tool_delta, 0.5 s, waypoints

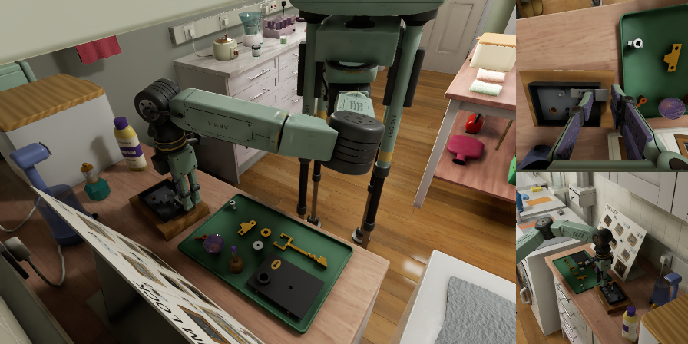R -199 476 534, 0 100 2, 71 1 -70, 30. Base. Camera 549, -3 61 79, 100 6 0

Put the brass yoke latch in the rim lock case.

R511531488500500440490 B500500500
